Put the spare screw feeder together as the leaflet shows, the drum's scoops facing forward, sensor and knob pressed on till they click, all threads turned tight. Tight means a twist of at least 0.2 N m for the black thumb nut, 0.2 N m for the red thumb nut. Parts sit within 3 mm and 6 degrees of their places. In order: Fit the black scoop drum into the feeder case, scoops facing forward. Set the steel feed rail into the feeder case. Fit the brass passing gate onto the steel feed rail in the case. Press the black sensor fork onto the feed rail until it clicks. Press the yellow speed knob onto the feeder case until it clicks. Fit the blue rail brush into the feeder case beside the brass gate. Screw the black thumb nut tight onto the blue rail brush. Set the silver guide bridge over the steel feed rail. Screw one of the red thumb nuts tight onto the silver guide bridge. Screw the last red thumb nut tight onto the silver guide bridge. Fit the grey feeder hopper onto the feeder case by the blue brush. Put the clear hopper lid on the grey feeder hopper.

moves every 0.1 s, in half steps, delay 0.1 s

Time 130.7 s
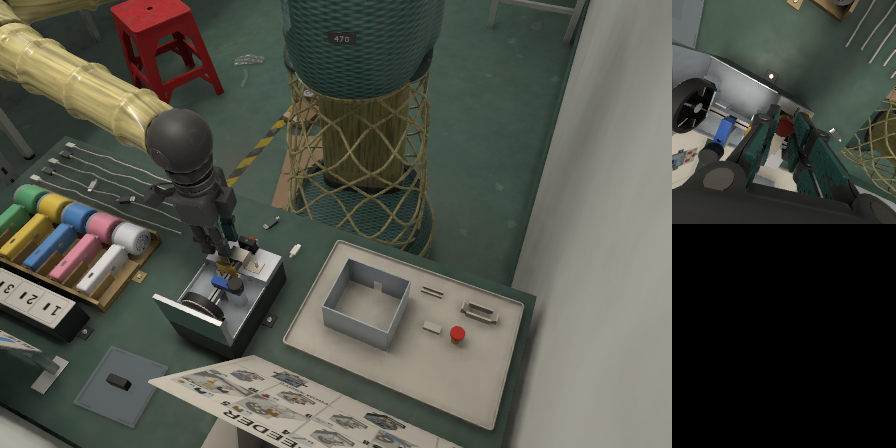C553 R445671374500600500528500596021e350597453

hold
R503498501498500501510
R503498501498500501508
hold
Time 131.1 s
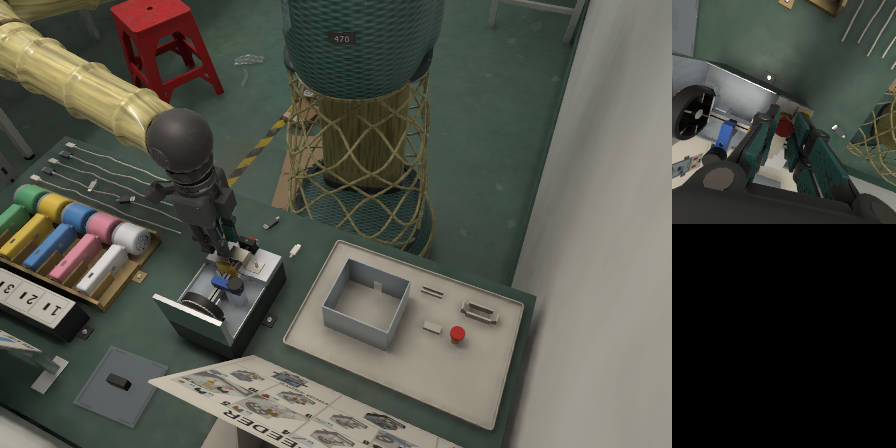C553 R445670374500600500530500595031e351597453

R502500503
R502502503500498500500
R501500502500468500500
R501500502500426500500e516526473
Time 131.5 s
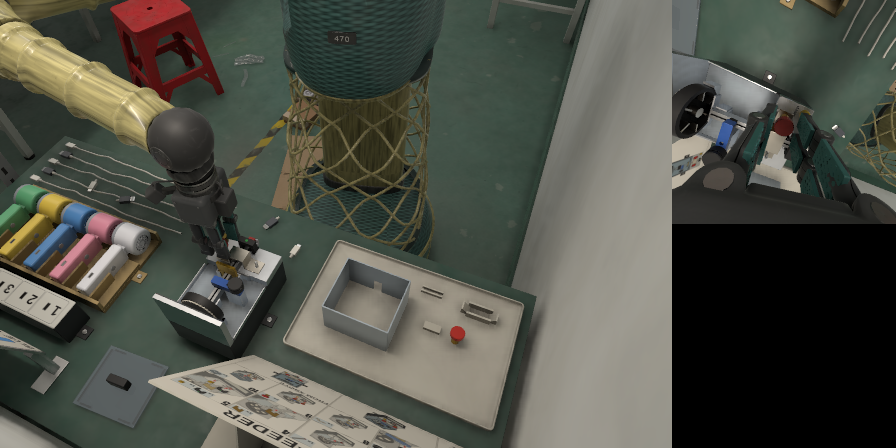C553 R446670374500600500520500598030e351597453

R501500502500402500500
R502502503500396500500
R502502503500396500500e518526472
R502500503500396500500
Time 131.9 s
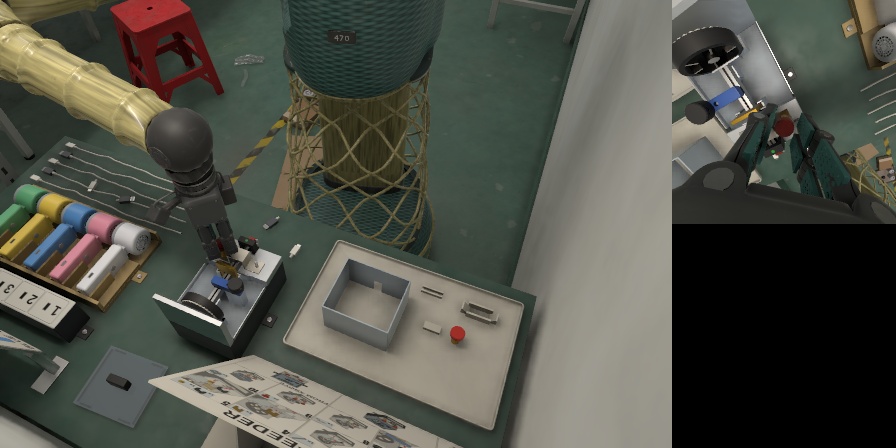C553 R445670374500600500448500585030e350599453

R501500502500396500500
R501500502501396502500e521520470
R503500501501396502500
R504500502500396500500
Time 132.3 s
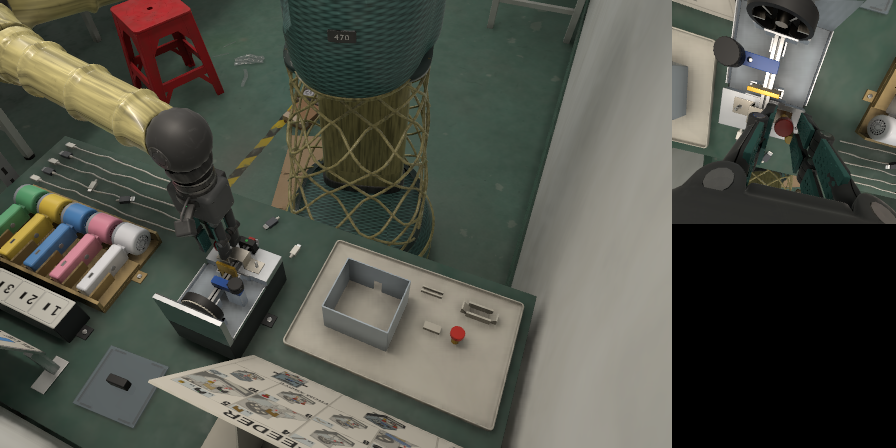C553 R445671374500600500403500524030e350600453

R502500503500396500500e515520476
R501500504500396500500
R501500502500396500500e515520476
R503500501500396500500
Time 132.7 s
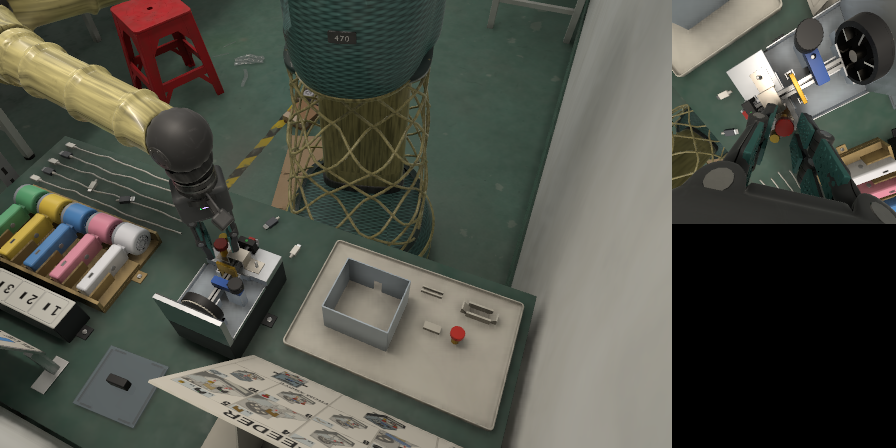C553 R445670374500600500414500449030e350601453

R501502502500396500500e519524471
R501500502500396500500
R501500502498396501500
R504500502498396501500e517518475
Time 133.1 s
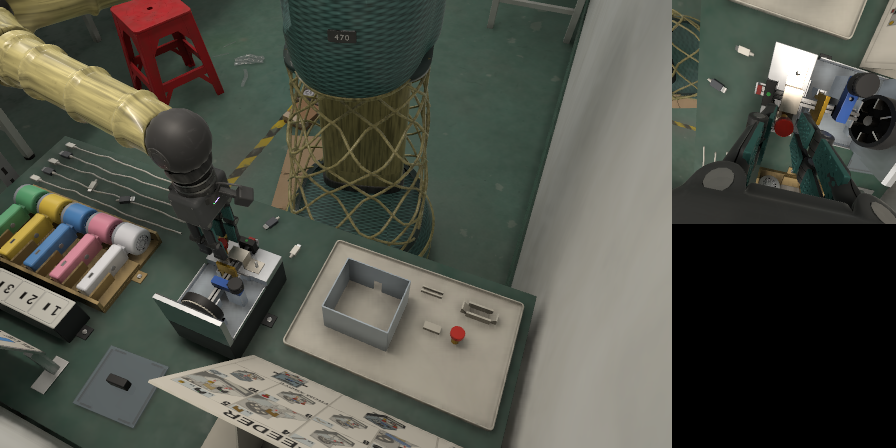C553 R445671374500600500475500403030e350601453

R504498502500400500482
R501500502501432502500
R500500500500472500500
R501500502500494500500
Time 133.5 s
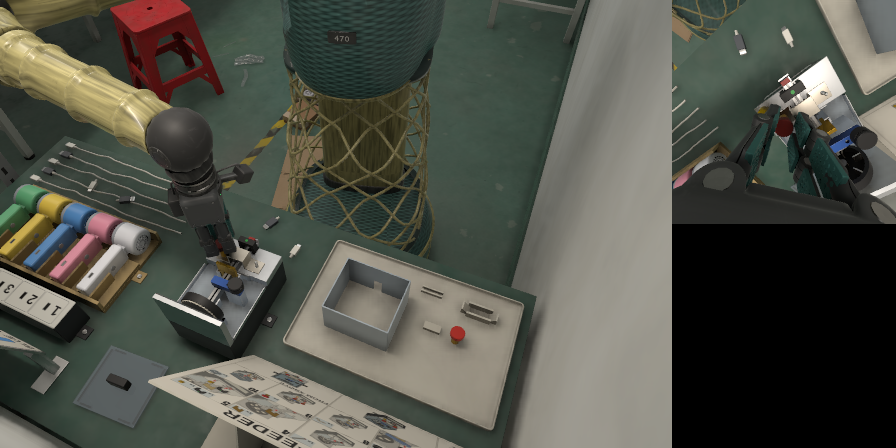C553 R445670374500600500524500403022e350602453

R501500502500502500500
R501500502500536500500e519522471
R501500502500578500500
R501500502500598500500
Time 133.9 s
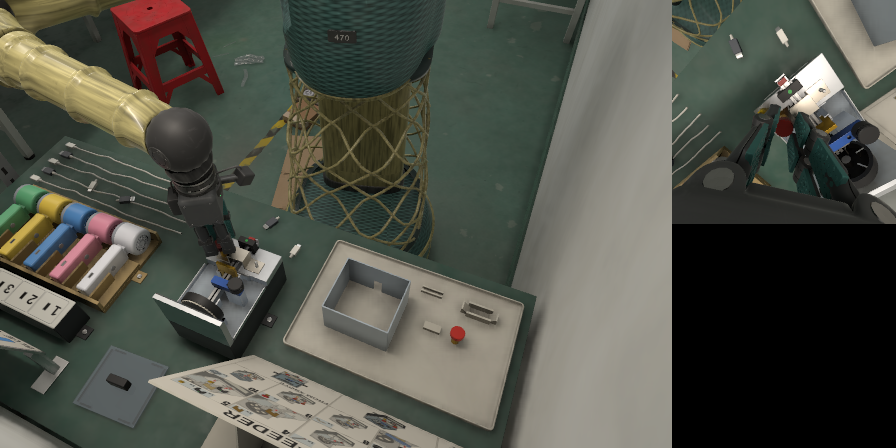C553 R445670374500600500497500400021e349602453

R501500502500604500500e522510471
R501500502500604500500
R501500502500604500500
R501500502500606500500e517512475
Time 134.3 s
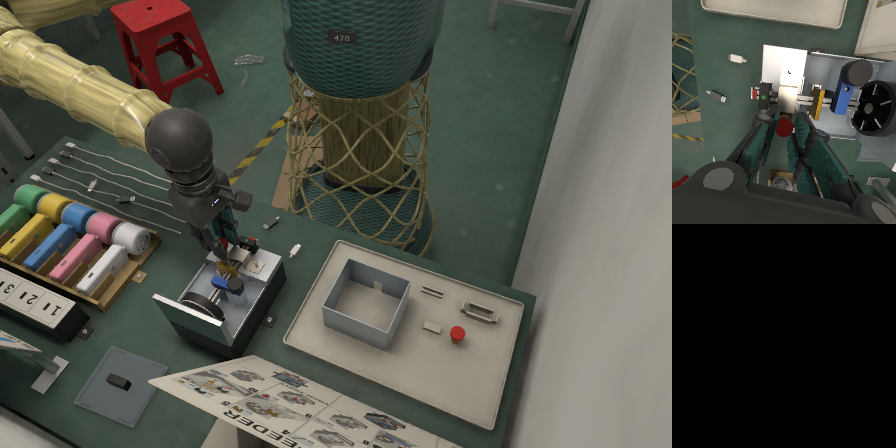C553 R445670374500600500428500431021e350601453

R501500502500604500500
R502500503500604500500
R502500503500604500500e517510475
R502500503500604500500
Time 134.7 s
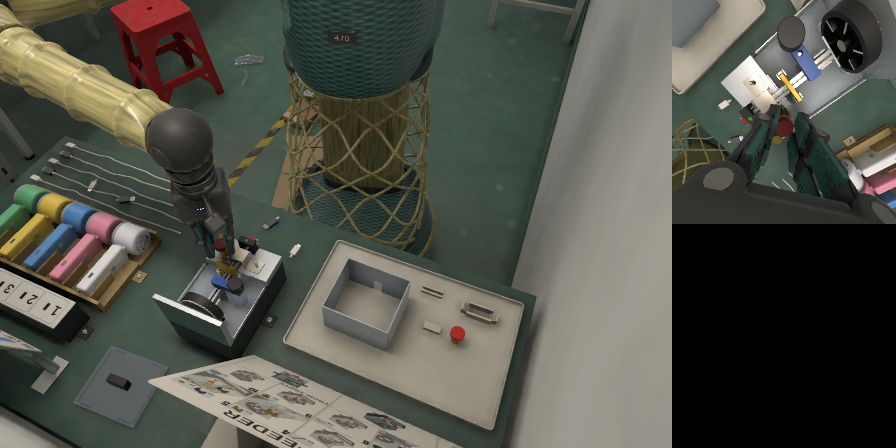C553 R445670374500600500400500501021e350600453

R502500503499604498500e519516474
R502500503499606498500
R502500503499606498500
R502500503500606500500e517510475
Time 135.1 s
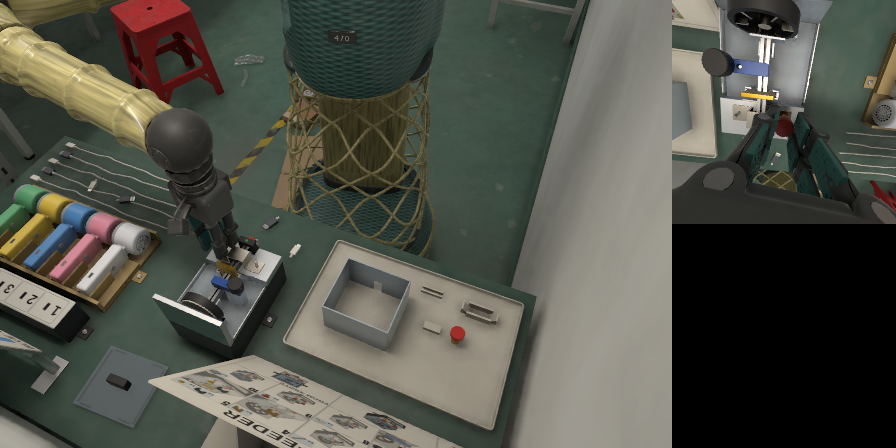C553 R445670374500600500430500571021e350599453

R504500502500586500500
R504500502500546500500
hold
hold
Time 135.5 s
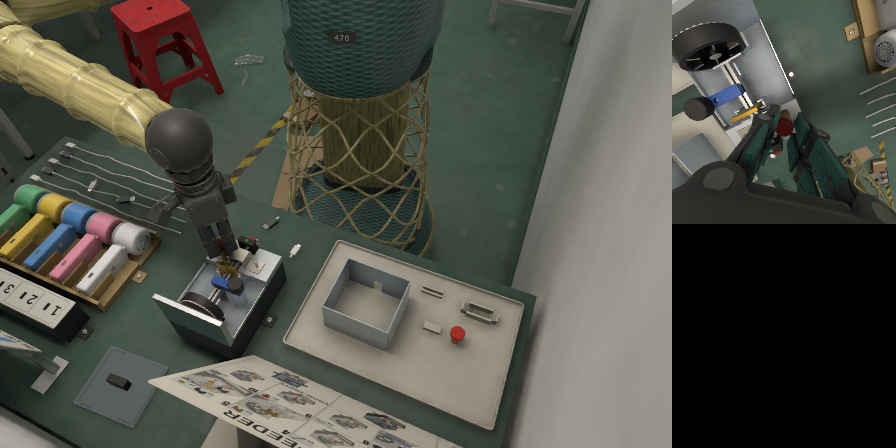C553 R445670374500600500462500593022e350598453

R501500502500544500500
R503500501500582500500e517512475
R501500502500562500500
R501500502498524501500
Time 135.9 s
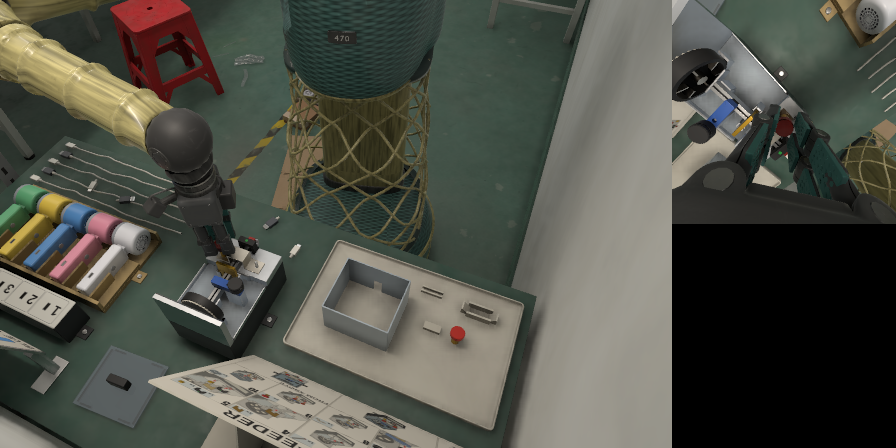C553 R445670374500600500498500600021e350598453

hold
hold
R503500501500504500510
R503500501500504500508
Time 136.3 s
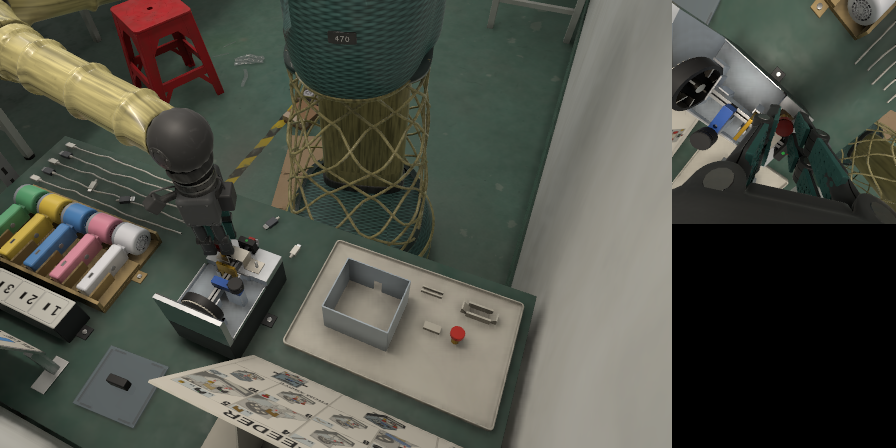C553 R445670374500600500500500600022e350598453

hold
hold
R502500503500496500500
R502500503500470500500
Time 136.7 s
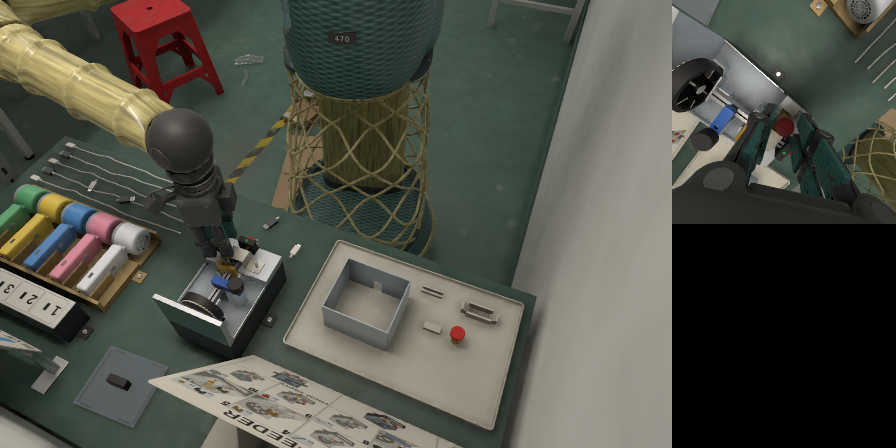C553 R445670374500600500500500600029e350598453

R502500503500444500500
R501500502500432500500e518522472
R501500502500434500500
R501502502500458500500
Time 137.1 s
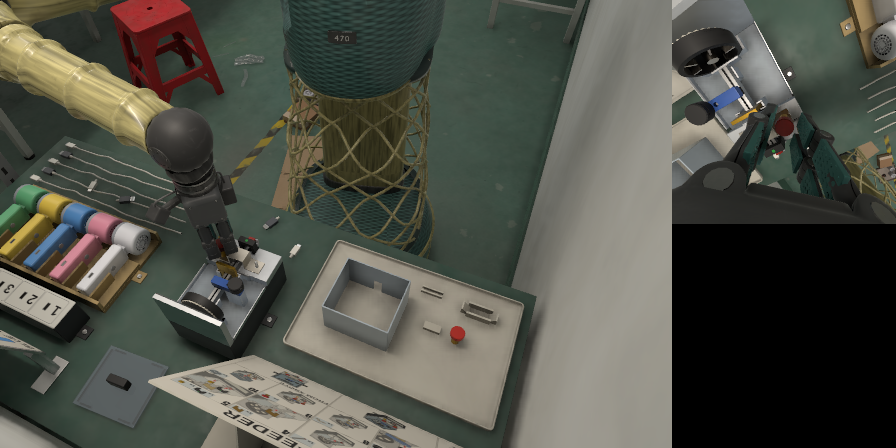C553 R445670374500600500456500590029e350599453

hold
hold
R502500503500500500483
hold
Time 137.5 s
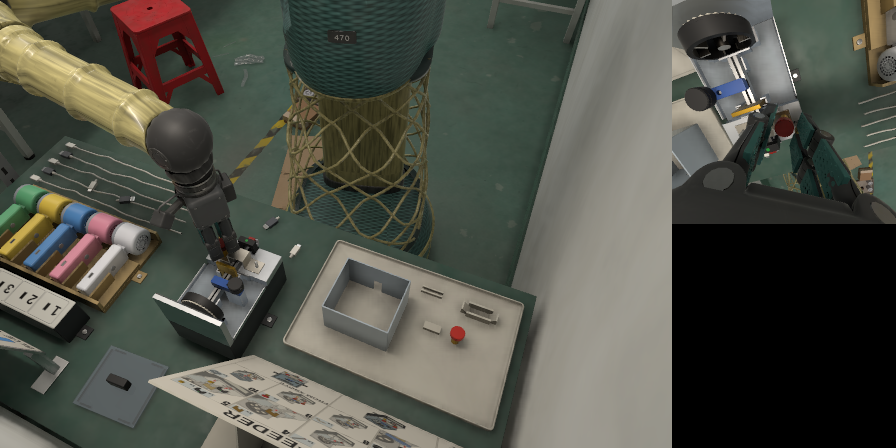C553 R445671374500600500450500586028e350599453

hold
hold
hold
hold
R503500501500544500500
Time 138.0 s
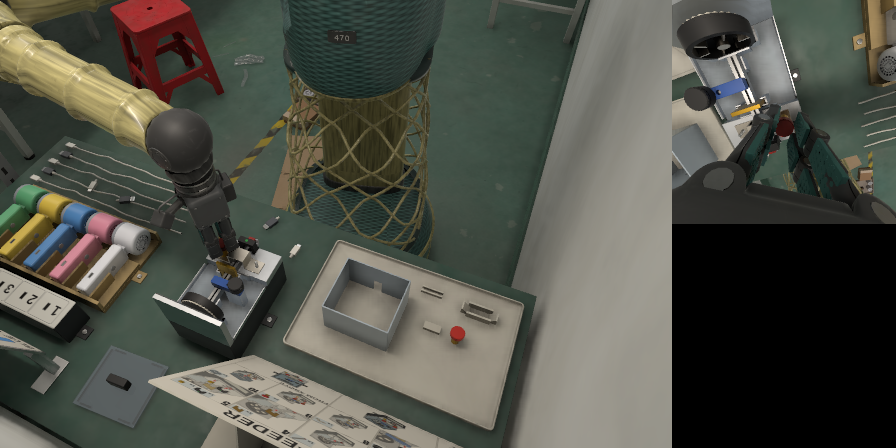C553 R445671374500600500450500587021e350599453

R503500501500580500500e517512475
R501500502498564501500
hold
hold
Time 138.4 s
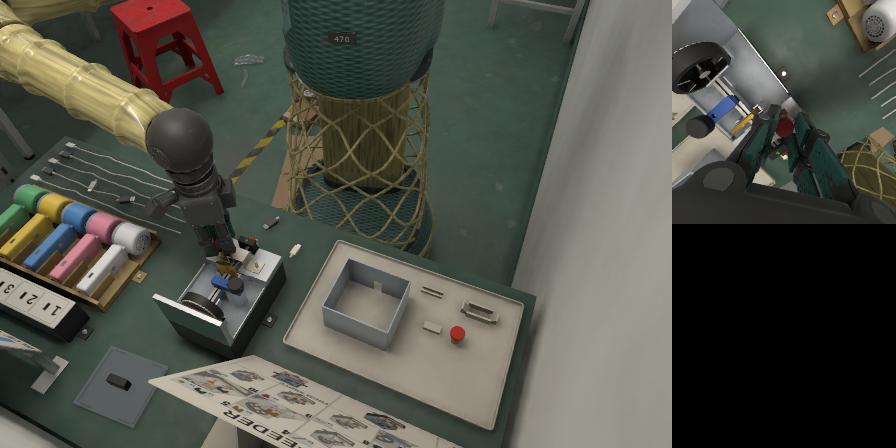C553 R445671374500600500484500599021e350598453

hold
R503500501500506500510
R503500501500506500509
hold
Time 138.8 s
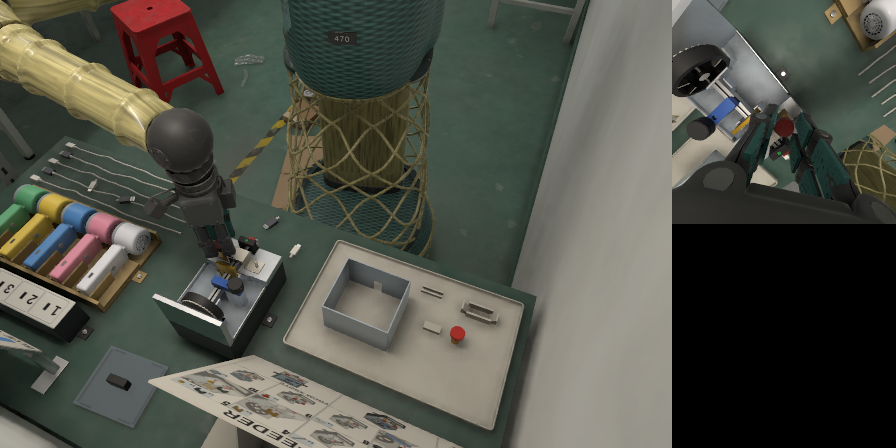C553 R445671374500600500486500599031e350598453

R502500503
R502500503500500500500
hold
hold
R501484502
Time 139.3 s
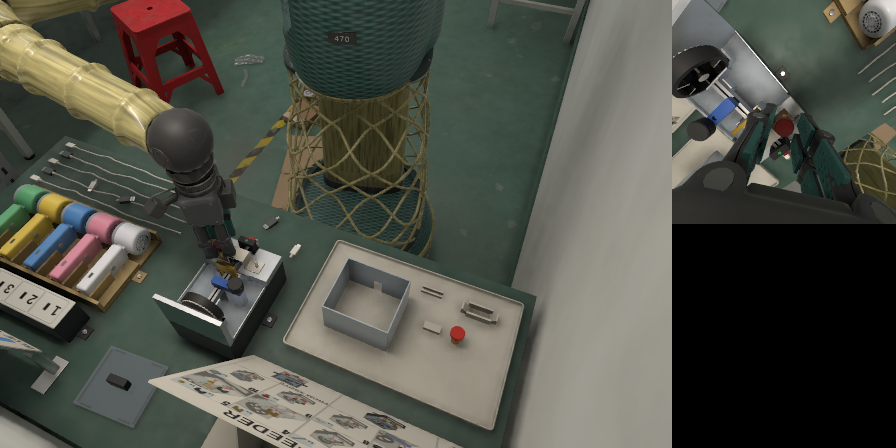C553 R445671374500600500487500599031e350598453

R504470502500498500500
R517466496500488500500
R534472490500474500500
R562478478500450500500e554510429
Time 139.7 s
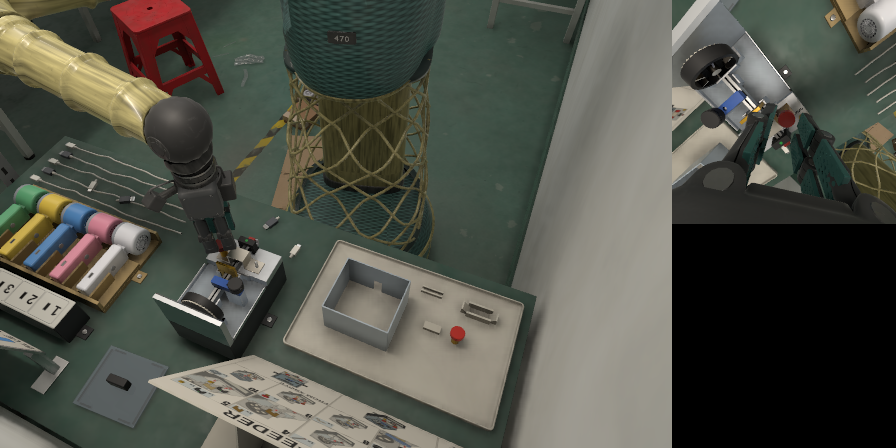C553 R449664373500600500478500597031e352595451

R589486471500428500504e574514409
R609492465500410500500e594516396
R621496459498402501500e603520395
R623500458498398501500e612526396
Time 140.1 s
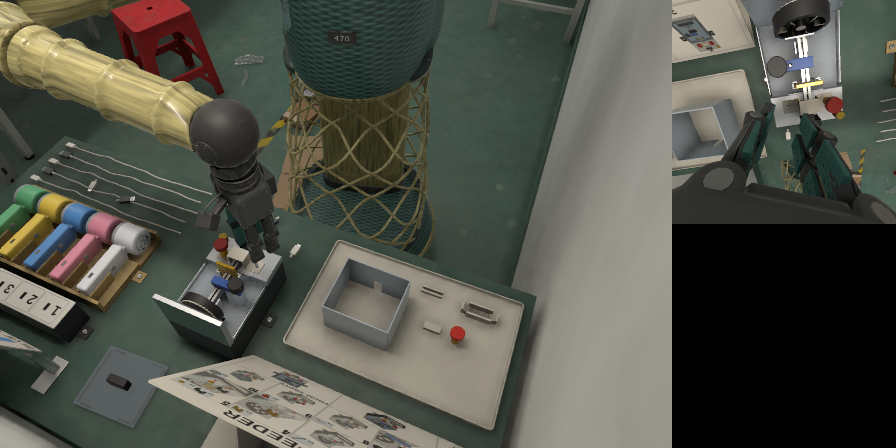C553 R470662366500600500424500565035e368594434

R623504458500396500500e615534401
R623508458500396500500e616540410
R623510458499398498500
R623516458499398498500
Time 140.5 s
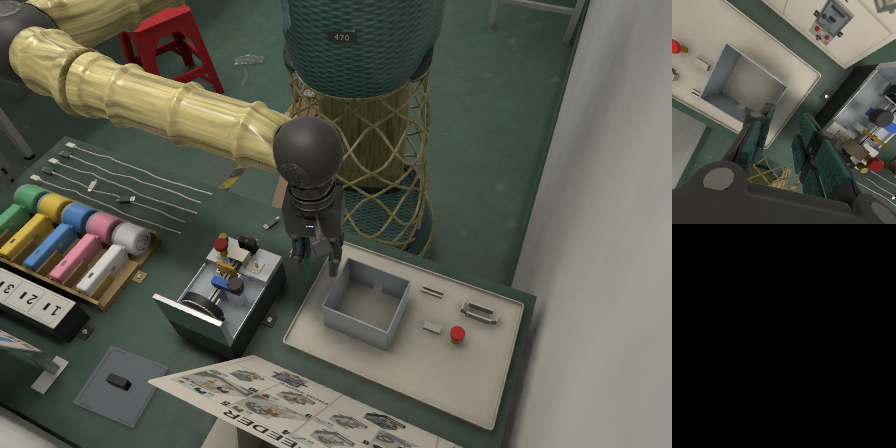C553 R496663356500600501400500494035e390597418

R623518458497398499500
R621524459497398499500e632548438
R620528460499400498500e632560445
R617536460499402498500
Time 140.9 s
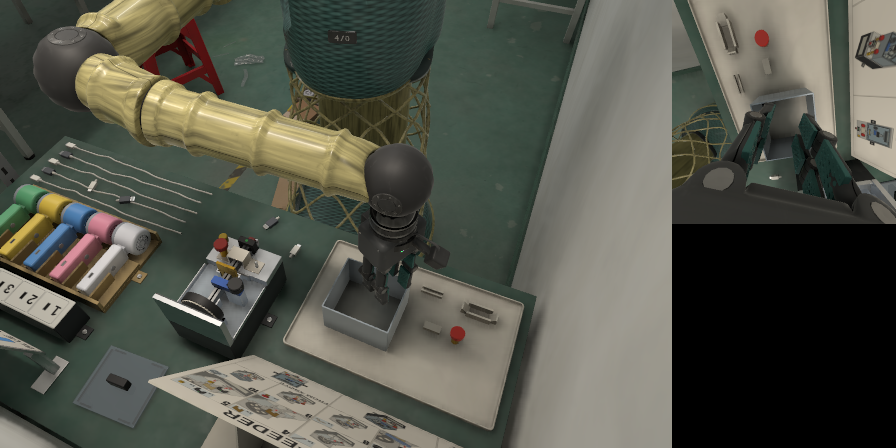C553 R522668347499600501432500427035e415602406

R611544461497406499500
R598558467497418499500
R578562473497434499500
R547558484497458499500
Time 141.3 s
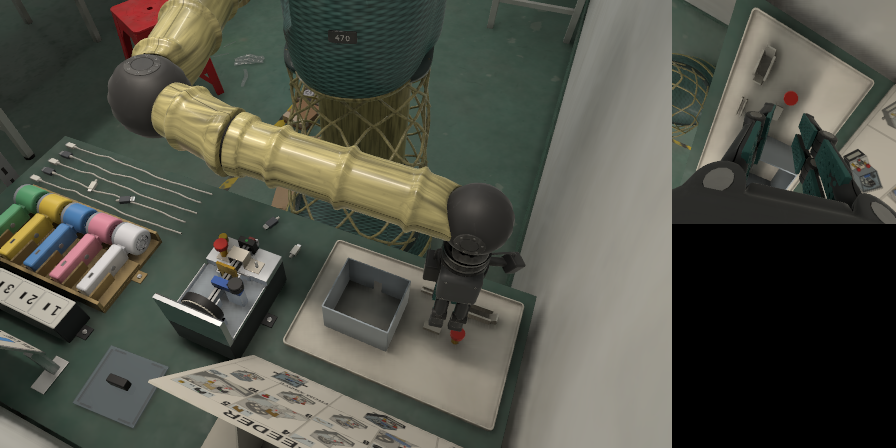C553 R544679340499600501487501401035e438609401

R520544494497480499500
R504524499
R498508501499500498500
hold
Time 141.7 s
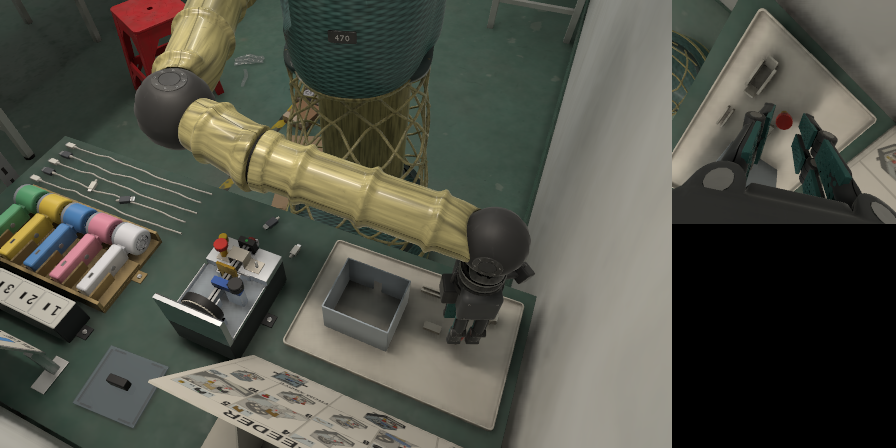C553 R546685339500600500496500400035e441612401

hold
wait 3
R499500503
hold
hold
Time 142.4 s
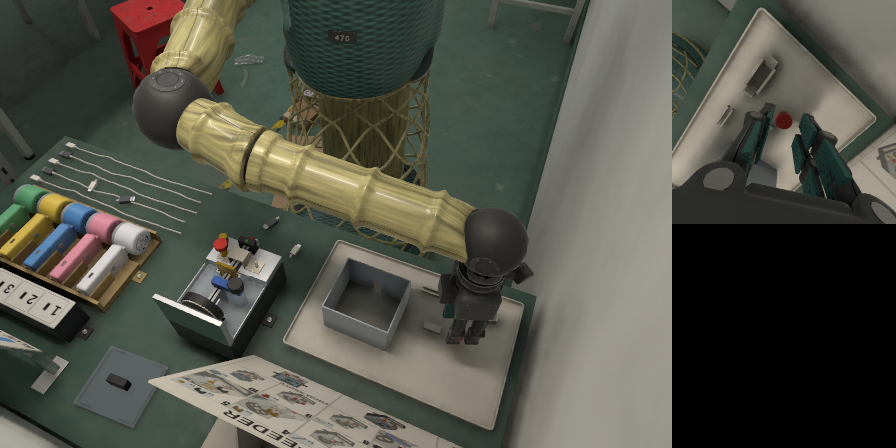C553 R546685339500600500496500400035e441612401

hold
R501512502
R501522502
R501526502
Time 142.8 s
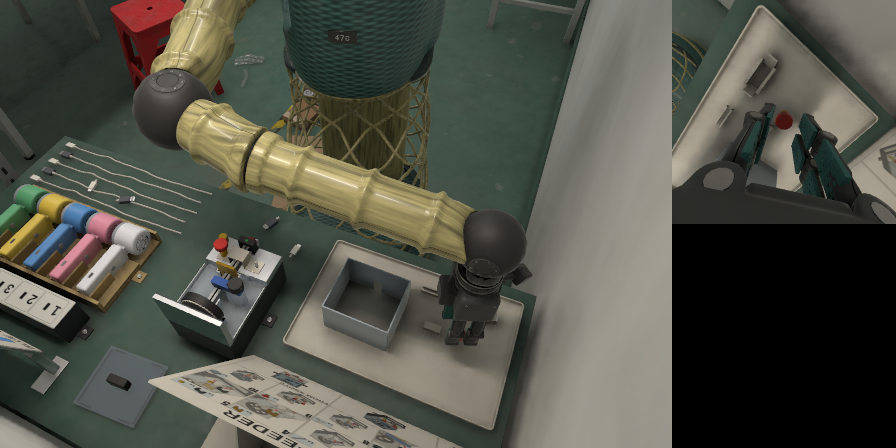C553 R546688339500600500496500400035e441613401

R501522502
hold
R501504504
R501500504500500500478
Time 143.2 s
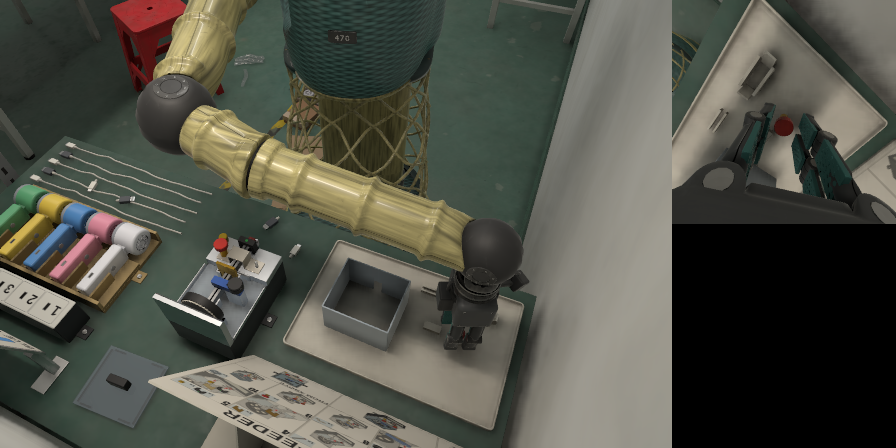C553 R546690339500600500496500400035e441615400

hold
hold
hold
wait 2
R501486502
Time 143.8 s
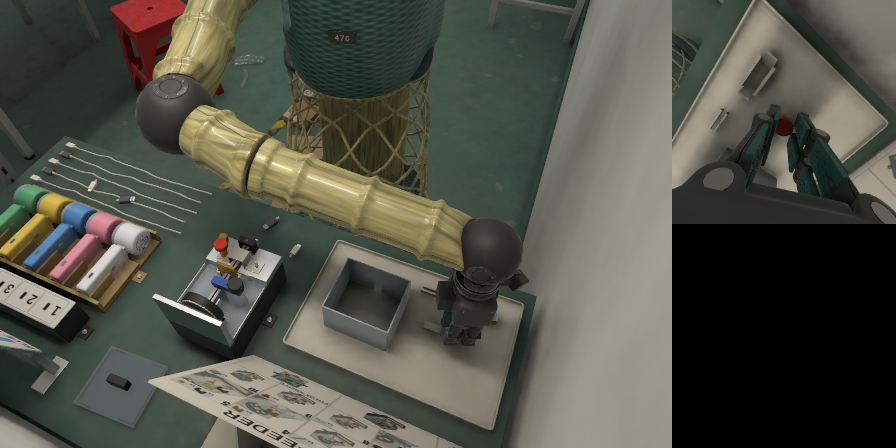C553 R546690339500600500496500400022e441615401

R497466502500496500500
R486438507500486500500e498500501
R470418512500474500500
R445414522500456500500
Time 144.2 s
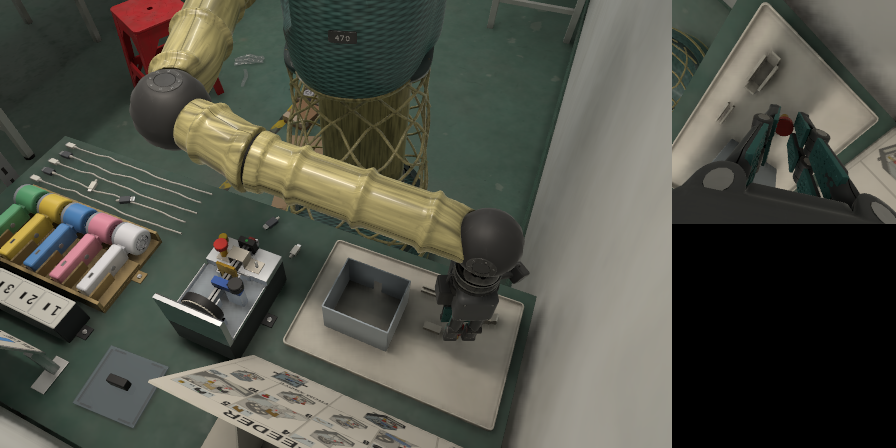C553 R544681340500600500503500400022e436609401

R421420530500438500500
R406434535501426502500
R397446536501418502500
R392458539503412501500e409514528
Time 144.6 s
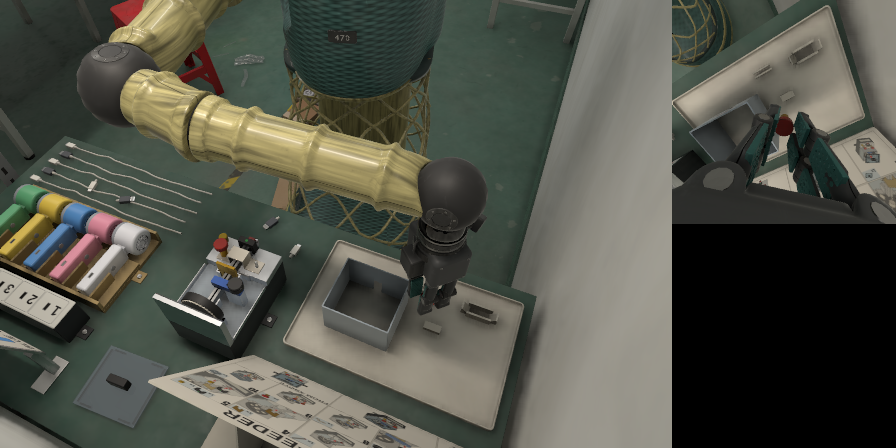C553 R526665346500600499548499413022e416601406

R389468542504410502500e411520532
R386478541502408503500e411524536
R386482541501406502500
R384488542501406502500
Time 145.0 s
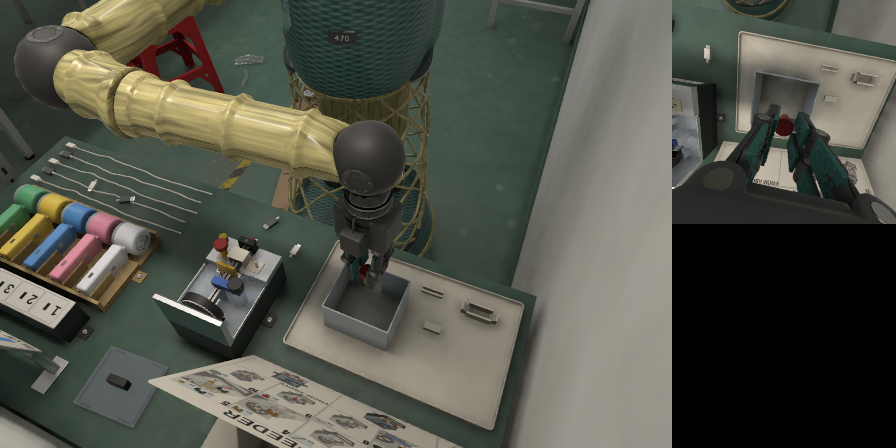C553 R502658354500600499592499462022e392601416

R384494542501406502500
R384502542501406502500e421532551
R388510540501408502500e427538552
R400518537501418502500e441540545
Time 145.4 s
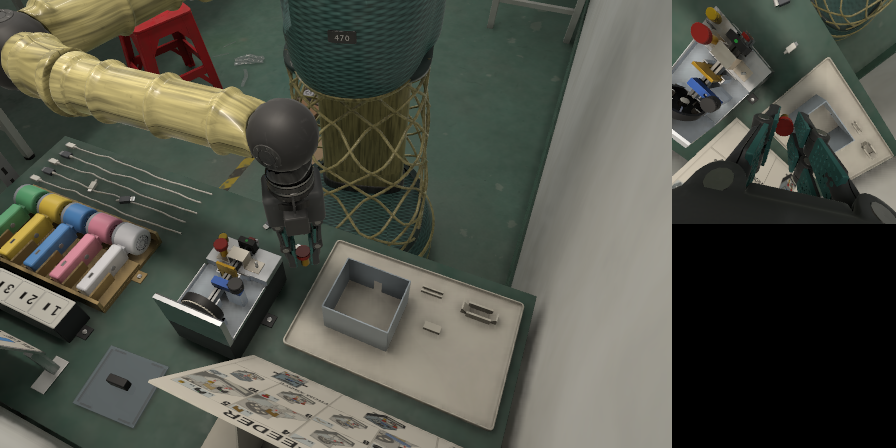C553 R477658362501600499595500530022e370603431

R418524532501432502500
R447528521501456502500
R472528511501476502500
R490524507501490502500
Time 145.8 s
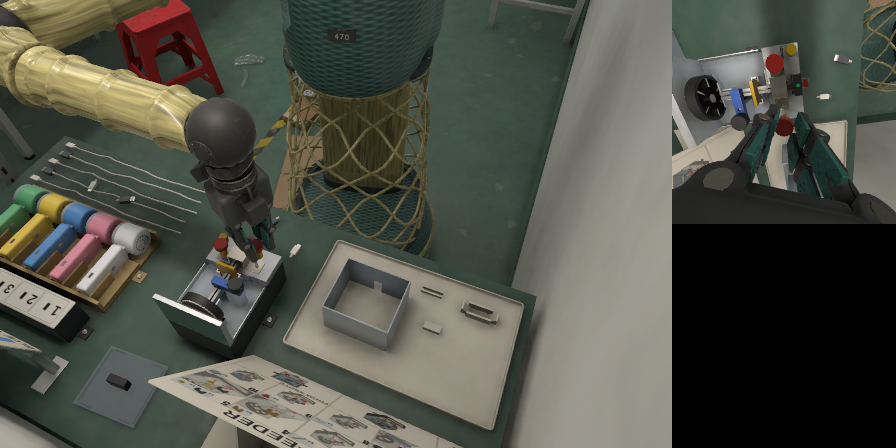C553 R461663367501600500574500567022e360606440

R499516503
R504508502
hold
hold
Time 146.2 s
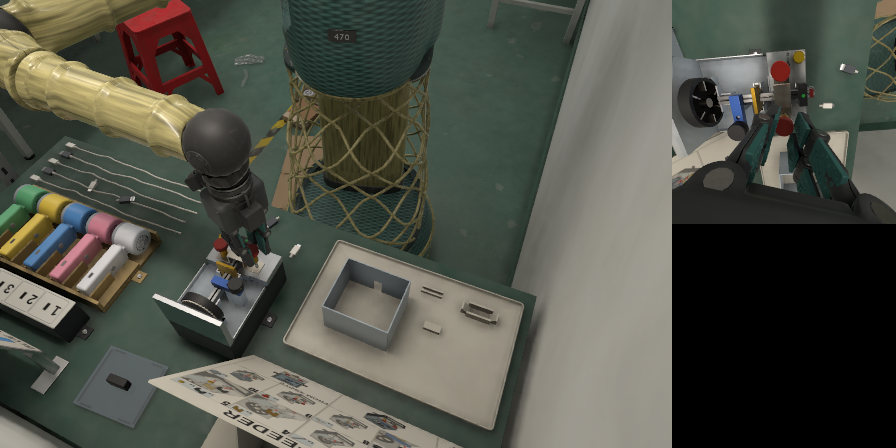C553 R461666367500600500572500569022e360607440

R501500502
hold
R502506503498500501500
R504512502498500504500
R504516502
R503516501498500501500
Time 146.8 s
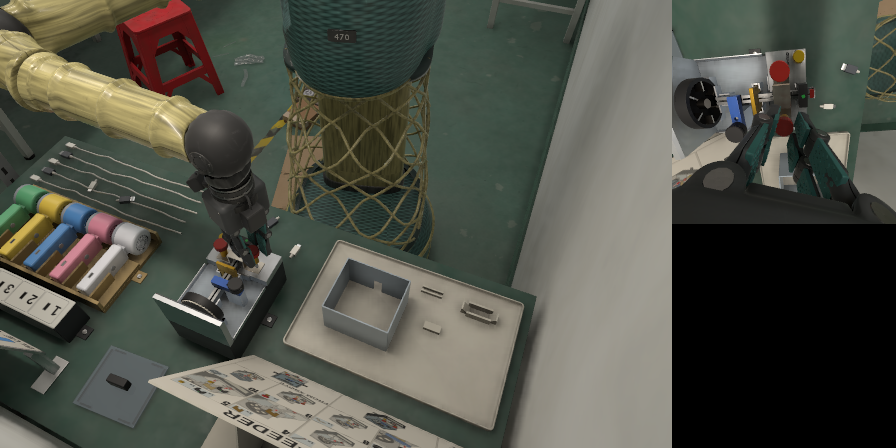C553 R461667367499600499572502569022e361608439

R501516502
R501510502
R501504502
hold
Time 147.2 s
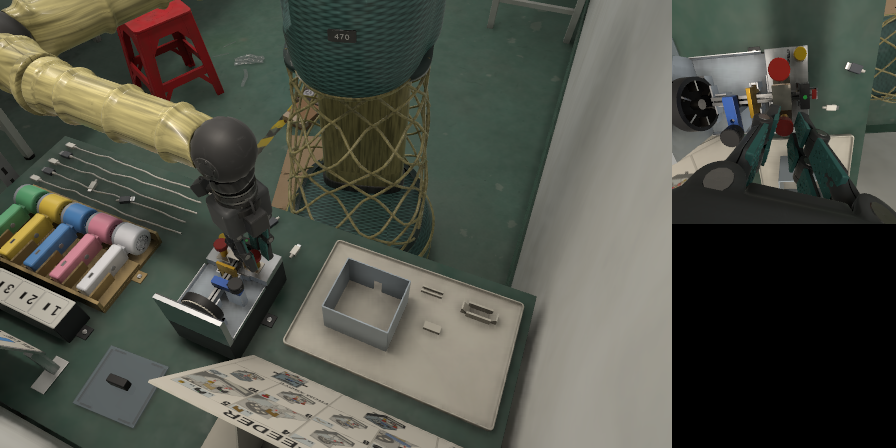C553 R461670367499600498572502569022e361609439

hold
R501502502500542500500e520524480
R501500502500586500500
R501500502500602500500
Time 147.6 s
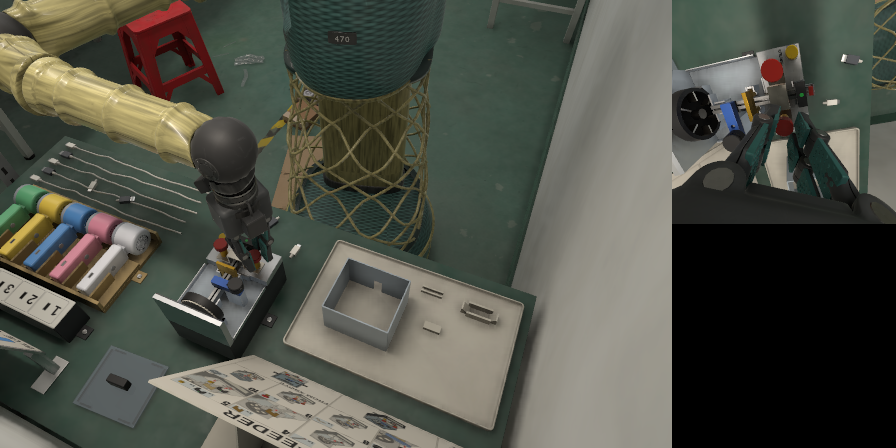C553 R461670367498600499590502544022e361609439

R501500502500602500500e521518477
R501500502500602500500
R501500502499602498500
R501500502499604498500e520516480
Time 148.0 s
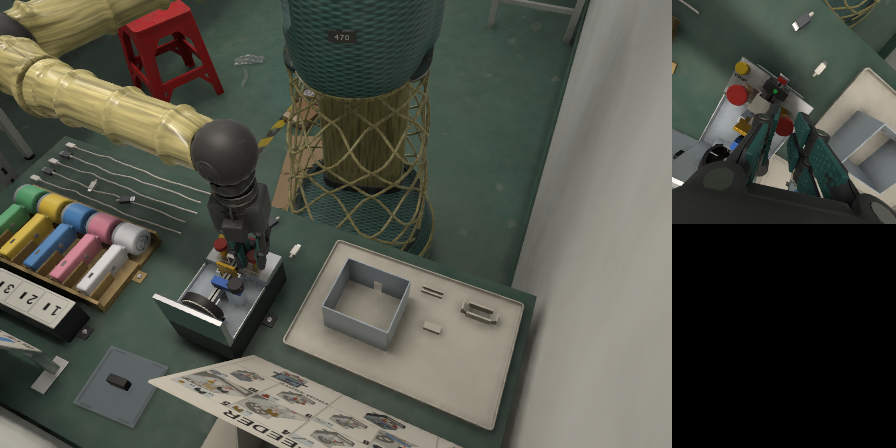C553 R461670367498600500595502470022e361609439

R501500502500604500500
R501500502500602500500
R501500502499602498500e519520481
R501500502499602498500
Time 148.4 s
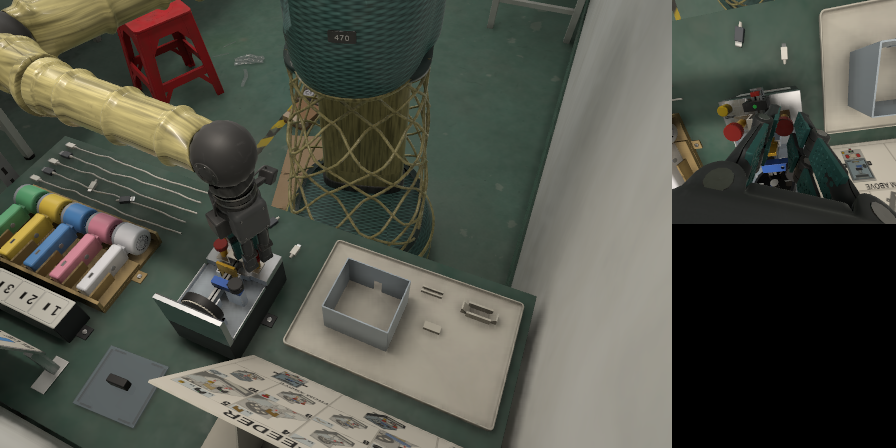C553 R461670367499600502548502412022e361609439

R501500502499602498500
R501500502499602498500e516516485
R501500502500602500500
R501500502498602501500e515518483
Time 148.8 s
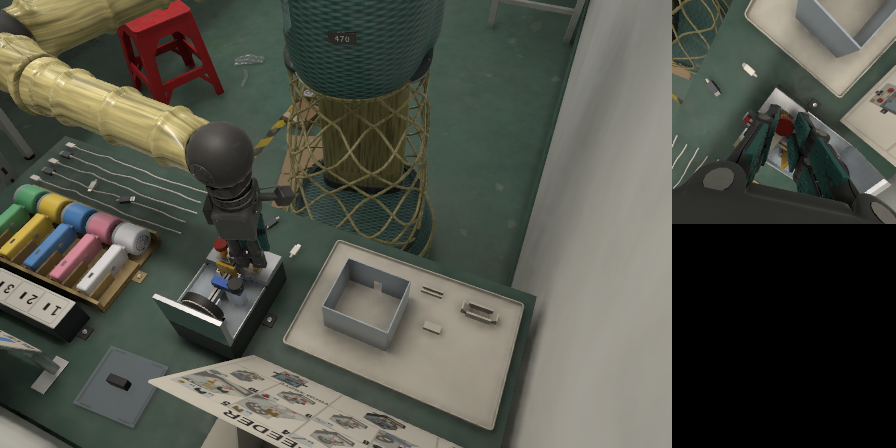C553 R461670367501600502474502403022e361608439

R501500502498602501500
R501500502500602500500
R501500502498602501500e517514482
R501500502498602501500
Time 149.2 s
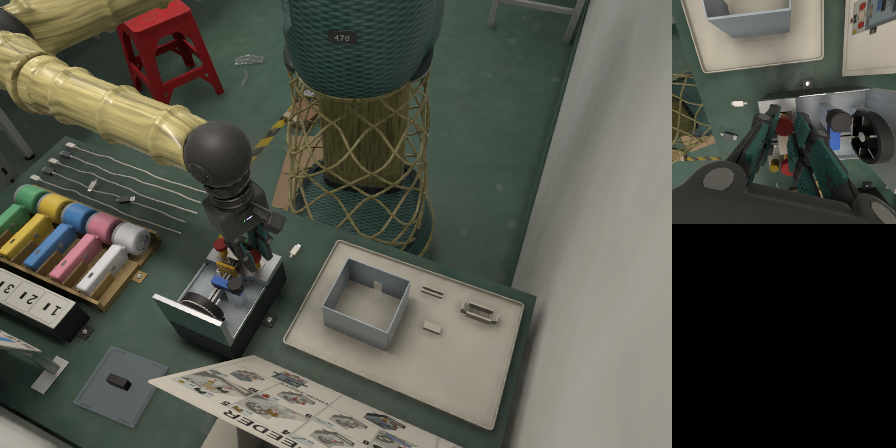C553 R461670367501600501415502448022e360608440

R501500502500602500500e515514483
R501500502498602501500
R501500502498602501500e515514483
R501500502500602500500
